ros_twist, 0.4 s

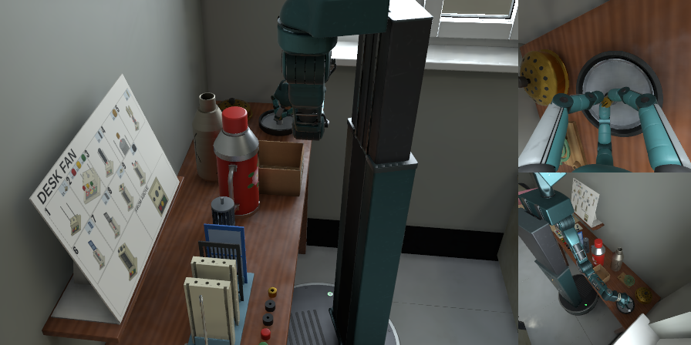R 38 -576 48, 24 -39 -89, -45 77 -46, 11, tips 0 -11 149, 13 8 151, -13 8 151. Base. Camera 353 1135 1094, -11 -79 -60, -99 16 -3

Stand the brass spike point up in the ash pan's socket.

twist: {linear: {x: 0.000, y: 0.000, z: -0.001}, angular: {x: 0.00, y: 0.00, z: 0.00}}
gripper: {position: 0.012}
thumb: {thumb_x: 0.000, thumb_y: -0.016, thumb_z: 0.006}
index: {index_x: 0.049, index_y: 0.020, index_z: 0.028}
middle: {middle_x: -0.050, middle_y: 0.020, middle_z: 0.028}
cmd_vel: {linear: {x: 0.000, y: 0.000}, angular: {z: 0.000}}
